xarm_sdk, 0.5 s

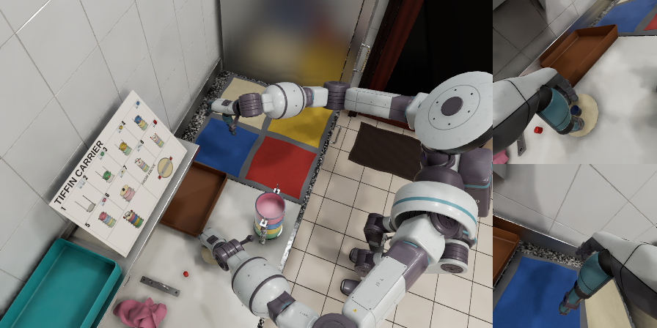R 900 -54 157, 13 -4 -99, 95 -29 13, 119, tips 21 -14 152, 30 130 154, 6 130 155. L 713 429 35, 0 0 -100, -92 38 0, 46, tips 21 -25 153, 30 -91 155, 6 -91 154. Base. Camera 411 849 1519, 19 -47 -86, -92 -38 0
right.set_servo_cartesian([900.4, -53.6, 156.7, 172.4, -0.2, 72.7])
right.set_gripper_position(850)
right.move_thumb(21.4, -13.6, 151.9)
right.move_index(29.9, 129.6, 153.6)
right.move_middle(5.8, 130.3, 154.5)
left.set_servo_cartesian([712.6, 429.1, 34.7, -179.9, -0.1, -112.5])
left.set_gripper_position(325)
left.move_thumb(21.4, -25.2, 153.3)
left.move_index(30.0, -90.9, 154.7)
left.move_middle(5.8, -91.3, 154.3)
base.move(0.0, 0.0, 0.0)

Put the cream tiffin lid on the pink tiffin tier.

right.set_servo_cartesian([900.3, -53.7, 156.7, 172.4, -0.2, 72.7])
right.move_thumb(21.2, -13.5, 151.9)
right.move_index(30.0, 129.5, 153.6)
right.move_middle(5.7, 130.2, 154.5)
left.set_servo_cartesian([712.9, 429.1, 29.7, -180.1, -0.5, -112.5])
left.set_gripper_position(329)
left.move_thumb(21.5, -24.9, 153.3)
left.move_index(30.0, -91.0, 154.7)
left.move_middle(5.8, -91.7, 154.4)
